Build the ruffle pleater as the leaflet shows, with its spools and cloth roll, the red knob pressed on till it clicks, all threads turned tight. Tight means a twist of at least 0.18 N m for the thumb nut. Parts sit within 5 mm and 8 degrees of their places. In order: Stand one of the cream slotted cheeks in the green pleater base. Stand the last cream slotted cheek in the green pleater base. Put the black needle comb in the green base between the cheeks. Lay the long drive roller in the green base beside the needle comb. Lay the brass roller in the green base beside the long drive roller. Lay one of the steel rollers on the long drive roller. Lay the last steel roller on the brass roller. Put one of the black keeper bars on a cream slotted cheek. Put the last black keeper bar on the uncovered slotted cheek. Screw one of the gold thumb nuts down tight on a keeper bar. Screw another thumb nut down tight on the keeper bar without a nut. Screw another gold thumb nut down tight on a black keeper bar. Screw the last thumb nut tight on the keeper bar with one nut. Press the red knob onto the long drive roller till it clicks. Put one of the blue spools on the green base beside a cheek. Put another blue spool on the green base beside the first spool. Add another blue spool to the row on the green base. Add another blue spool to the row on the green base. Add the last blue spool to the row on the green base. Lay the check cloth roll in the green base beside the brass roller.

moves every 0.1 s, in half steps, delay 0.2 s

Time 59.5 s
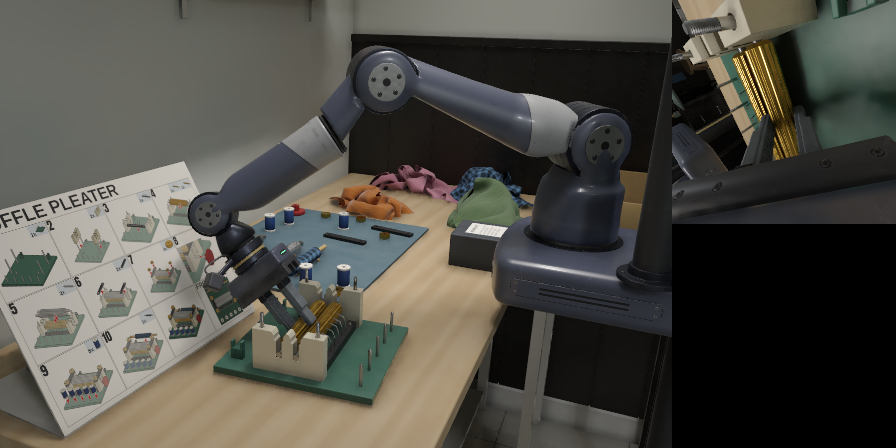C518 R492619475564574478430568524025e520522498

R504500501
hold
hold
hold
R492486505
R482470508
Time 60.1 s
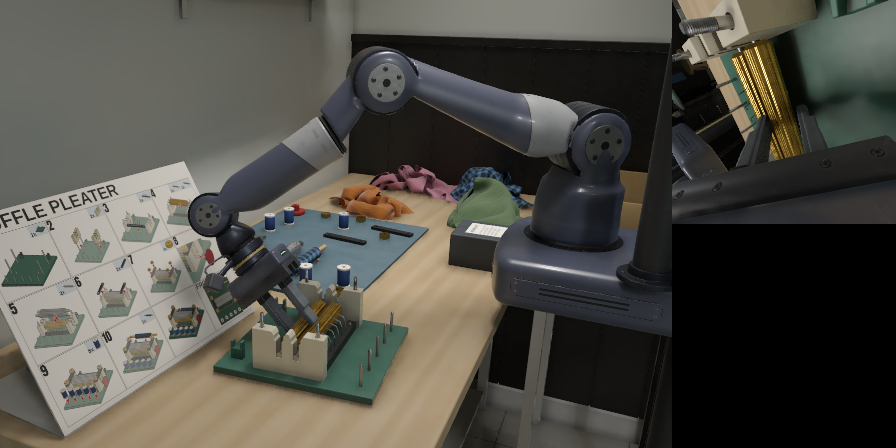C518 R492619475564574478430568524032e520522498

R485450507
R493432508
R496426522501500503500
R496434545502500505510
R490462584506502517500
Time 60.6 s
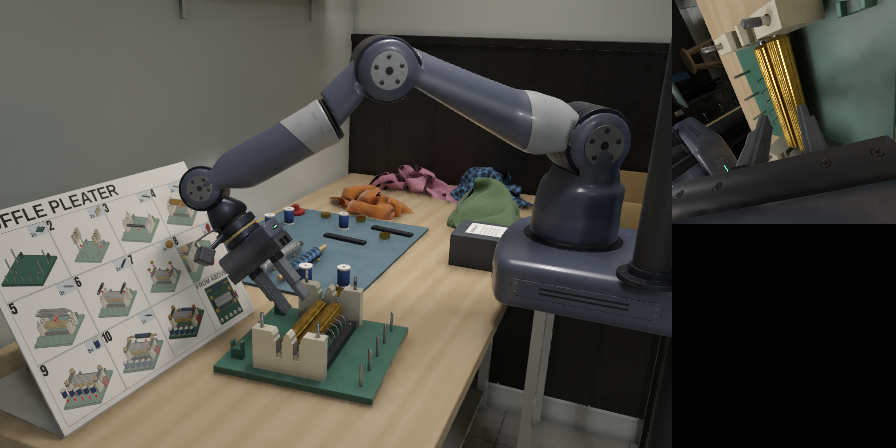C518 R488605478563574479430567524032e522515500

R484492616508504529500
R480510632511506532500
R479518635512504530500
R481522636512504530500
R481520636512504530500
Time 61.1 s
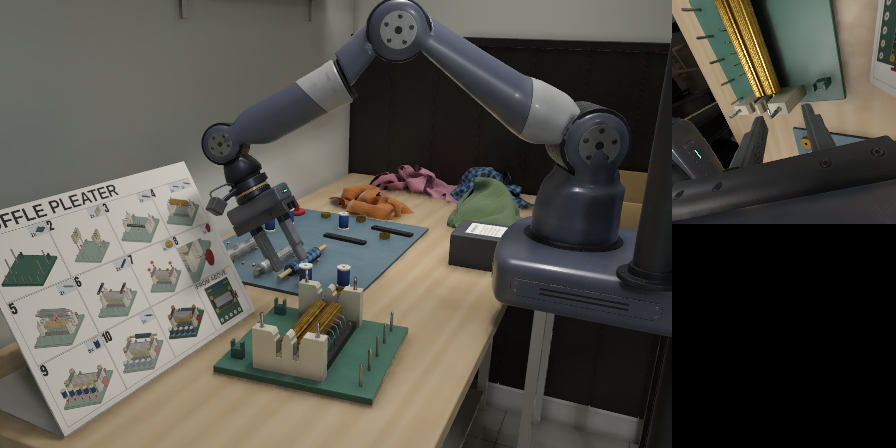C518 R483603508544588483418547532042e527502515

R480520638514504531500
R479520635514504531500
R478518637514504531500
R480520633515504529500
R481522619513504528500
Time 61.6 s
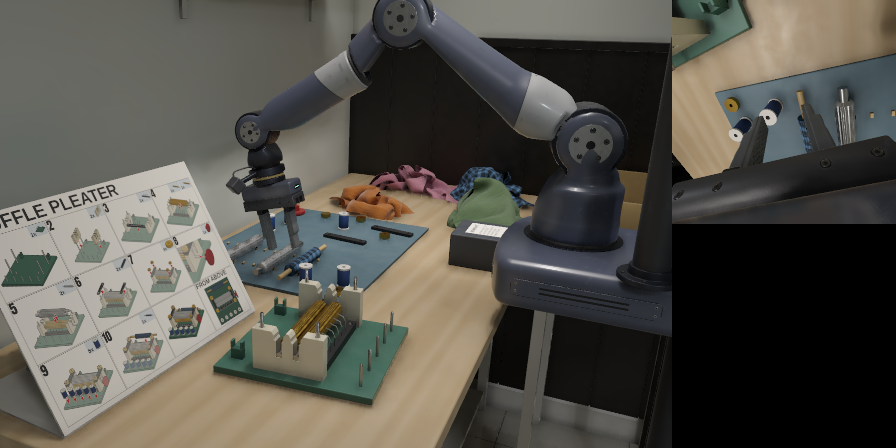C518 R476609546517598493410518539042e532499532

R485524597510504523500
R490530560508502514500
R496532528
R499522508
hold
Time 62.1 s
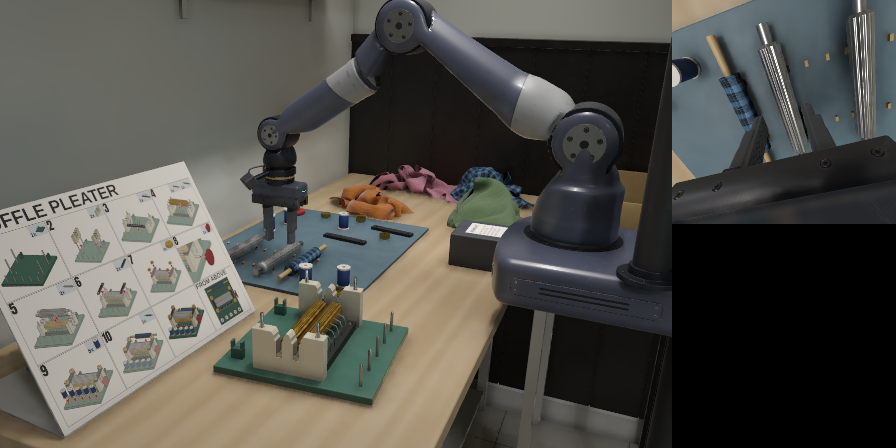C518 R473617568501600500409501542042e533503542

hold
hold
R501508498
R499518497500502500500
R498524499
R500524500
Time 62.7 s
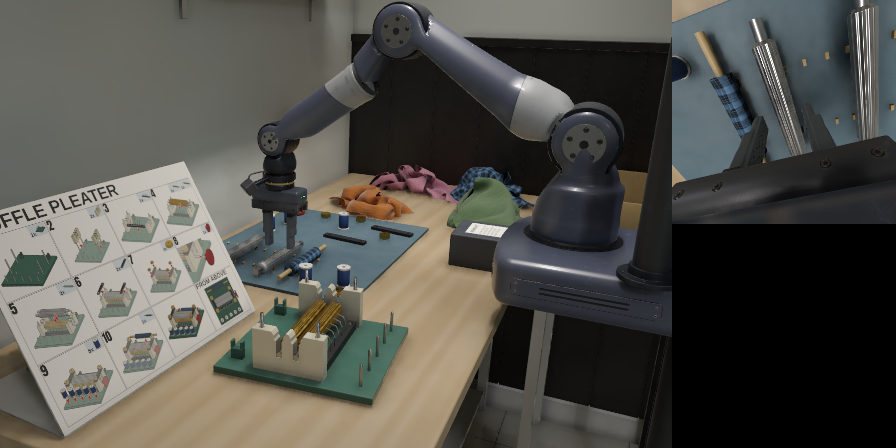C518 R473619568501600500409501542042e532506542

R502522501
R502516501
R503508499
R503502499
hold
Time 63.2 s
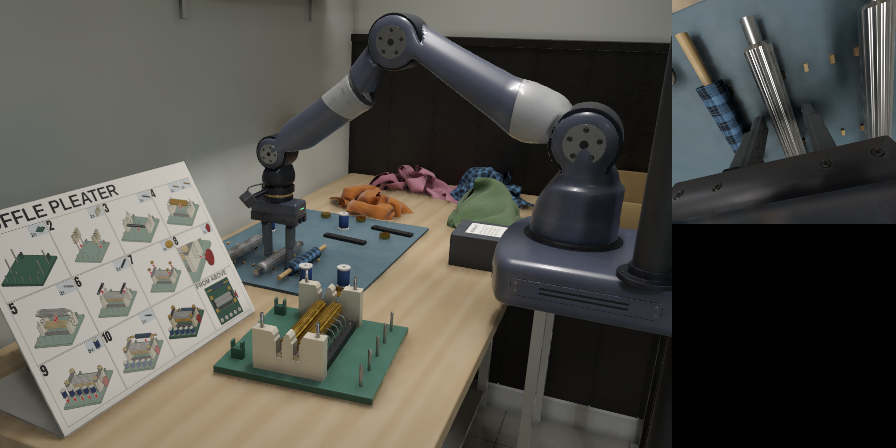C518 R472625568501600500410501543042e530509543

R502498501499500502460
R502498501499500502460
R502498501500500500461
hold
hold
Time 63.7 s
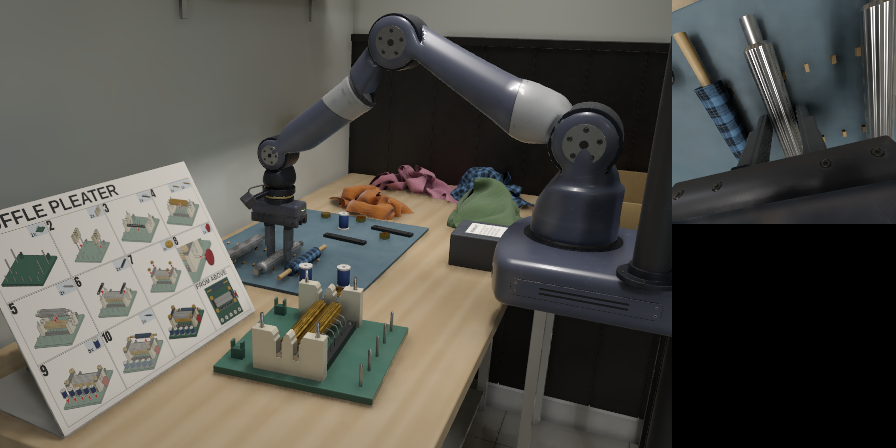C518 R472625568500600500410500543025e531509543

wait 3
R501480498
R502460494
R507440475
R516428446
R524434413500496500500
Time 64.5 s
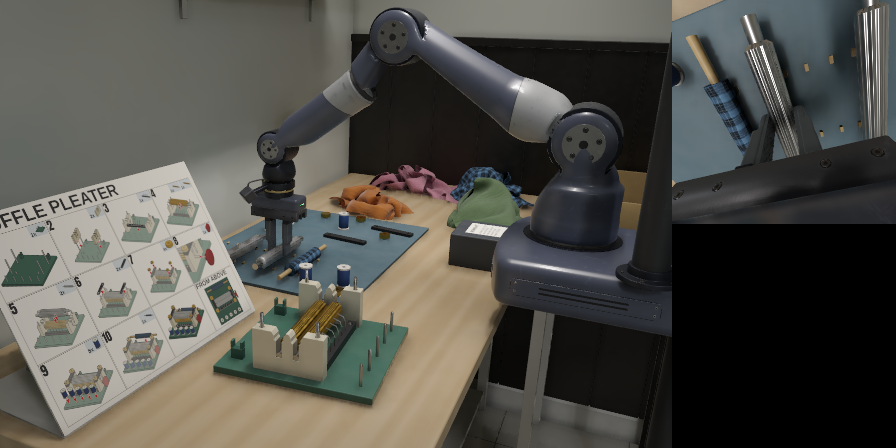C518 R473619566500600500410500543025e533503541

R531450390
R533462378500496500500
R536466377500494500500
R536468377
R535466374498496499500
